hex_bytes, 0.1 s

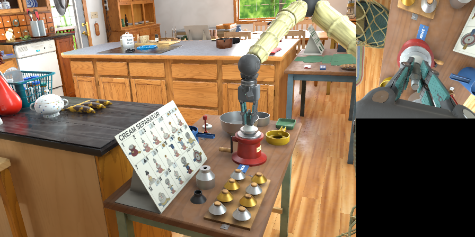R 264 486 1287, 1 100 0, -90 0 44, 18. Base. Camera 668, -2 34 94, 100 7 0

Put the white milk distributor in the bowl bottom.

8048007FE800800800B16800800800
